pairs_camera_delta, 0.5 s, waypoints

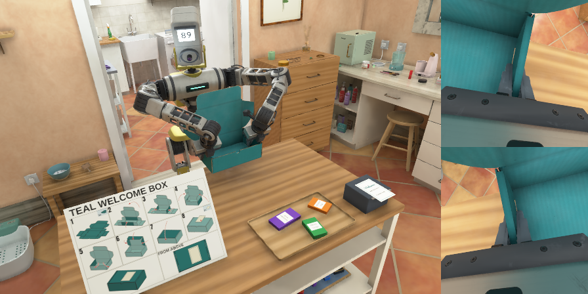R -74 42 1298, -19 50 84, 89 -27 36, 9. L 138 -19 1377, -18 51 84, 89 -28 36, 9. Base. Camera 800, -6 -87 -49

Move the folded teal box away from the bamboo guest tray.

R: position x=-1 y=+0 z=+0 rotation rx=+0.7 ry=+0.6 rz=+0.7 grip=-9 | L: position x=-3 y=+1 z=-1 rotation rx=-0.9 ry=+0.5 rz=+0.2 grip=-9 | base forward=+0 left=+0 turn_left=-16.1
